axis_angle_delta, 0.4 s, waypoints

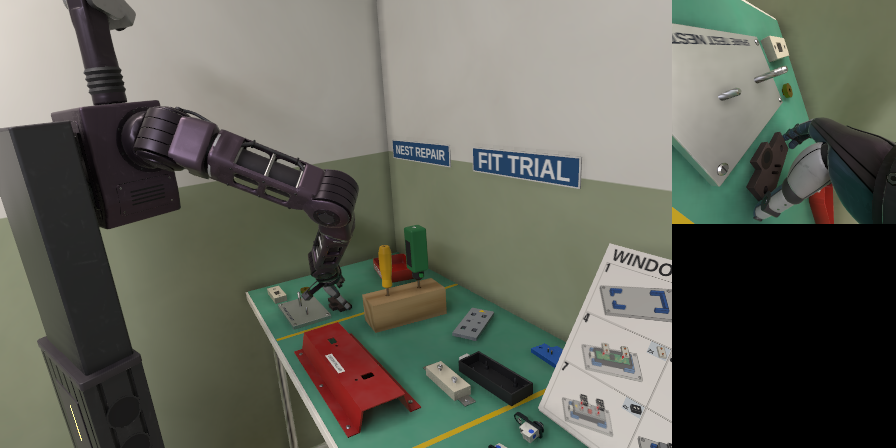R 465 -148 17, 44 -16 -88, 41 91 4, 79, tips 12 -6 104, 20 87 104, 4 84 105, -8 36 47, -19 35 43. Base. Camera -312 -929 549, 68 67 -28, 67 -73 -11

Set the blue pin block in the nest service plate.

position: -0.9 -0.5 5.8; rotation: 0.41 -0.08 -0.91 3.0; gripper: 8.1; thumb: 0.0 -0.3 -0.1; index: 0.0 0.2 0.0; middle: 0.0 0.6 -0.1; ring: 0.0 -0.2 0.4; little: 0.1 -0.3 0.5
base: 0.0 0.0 0.0
